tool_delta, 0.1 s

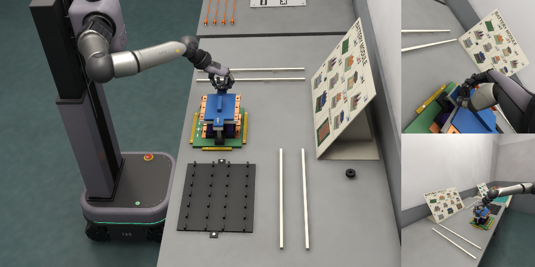R -37 1142 1502, -1 100 0, 100 1 -4, 21, tips 14 24 104, 21 57 106, 6 59 105, -8 34 50. Base. Camera 1263, -6 67 74, 100 9 0

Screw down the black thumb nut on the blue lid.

R497501500499500565485t500518494i497488497m500491497r500501498 B500500500
